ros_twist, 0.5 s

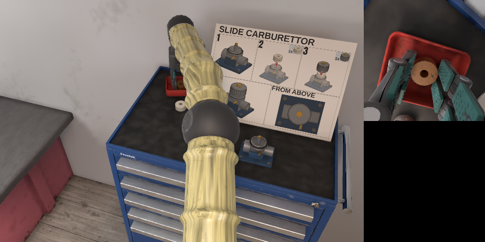R 1059 -58 36, 15 3 -99, 16 -99 0, 35. Base. Camera 67 -205 762, 73 11 -68, 13 -99 -1

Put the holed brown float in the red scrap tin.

twist: {linear: {x: -0.001, y: 0.001, z: -0.002}, angular: {x: 0.00, y: 0.00, z: 0.00}}
gripper: {position: 0.047}
cmd_vel: {linear: {x: 0.000, y: 0.000}, angular: {z: 0.000}}
